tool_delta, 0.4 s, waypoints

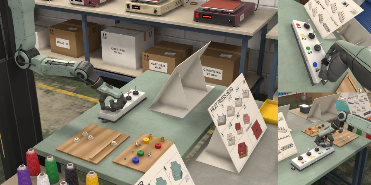R -144 949 1767, 0 100 0, 100 0 9, 14, tips 22 32 129, 23 79 130, 8 53 84, -13 49 75. Base. Camera 988, -1 43 90, 100 2 0

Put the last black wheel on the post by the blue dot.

R500500500500500500503t500497500i501503500m500500500r500500500 B500500500
